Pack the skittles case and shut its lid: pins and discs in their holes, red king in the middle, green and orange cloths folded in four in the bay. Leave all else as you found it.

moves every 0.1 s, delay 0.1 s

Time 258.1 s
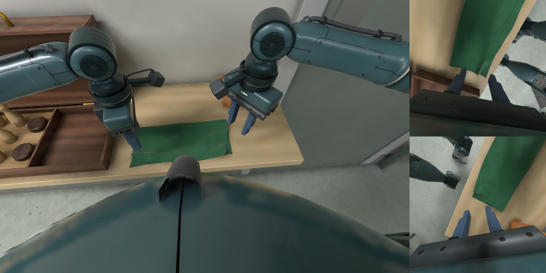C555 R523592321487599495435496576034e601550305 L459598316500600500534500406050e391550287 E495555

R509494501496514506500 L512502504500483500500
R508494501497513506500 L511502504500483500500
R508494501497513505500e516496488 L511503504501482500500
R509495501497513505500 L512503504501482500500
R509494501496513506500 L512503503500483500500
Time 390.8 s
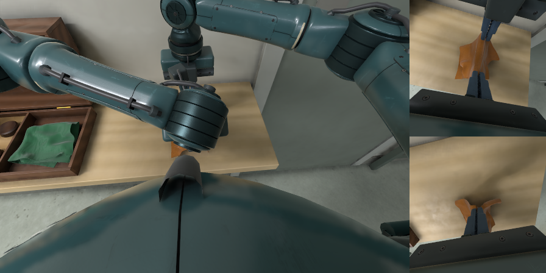C555 R492589343500600500599500512002e562541319 L494588318492581558599501513003e427535307 E495555

R500482500 L500481499e498480499
R500481500 L500481500500501500500e500475497
R500481500 L500482499e499479497
R500484500 L499485499e497487498
R500489500500501500500 L499489500
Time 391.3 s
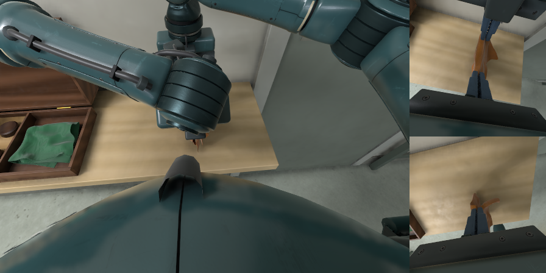C555 R492579343500600500599500512002e562535319 L493578317493581558599500512003e427525306 E495555

L500494500
R500498500
hold
hold
hold
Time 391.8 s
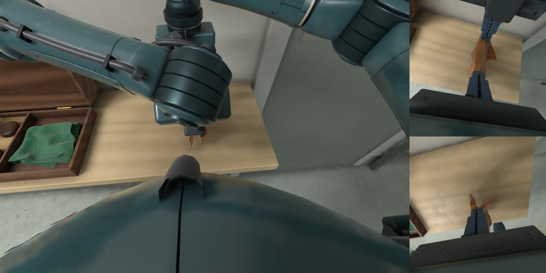C555 R492577342500600500599500511002e562535319 L493577317492581558599500512003e427524306 E495555

hold
hold
hold
R501505500 L501504500
R503509500 L503509500
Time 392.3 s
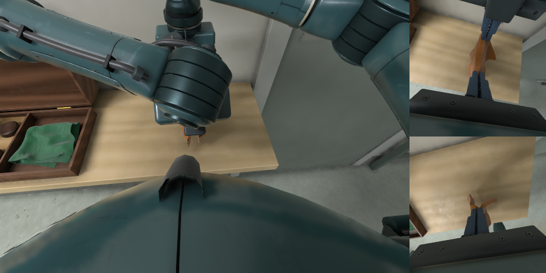C555 R492578343500600500599500511002e562535319 L494578317492581558599500512003e427525306 E495555

R505515500 L505514499
R505517499 L506517499
R505516499 L505516499
R503511500 L503512499
R502507500
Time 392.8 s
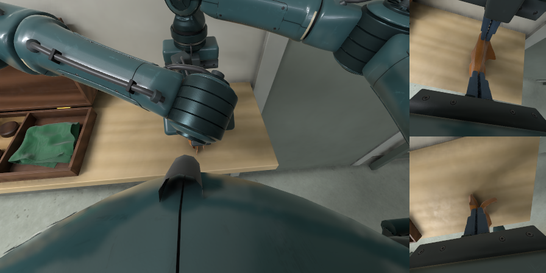C555 R494585342500600500599500511002e565539319 L496585317492581558599501512003e430529307 E495555

L500502500
L500500500
hold
hold
B500501500
B500503500
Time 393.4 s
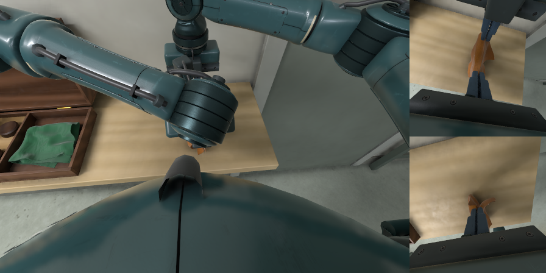C555 R495586342500600500599500511002e565540319 L496585317492581558599501512003e430529307 E495555

L500500500 B500507500
B500511500
B500516500
B500519500
B500522500
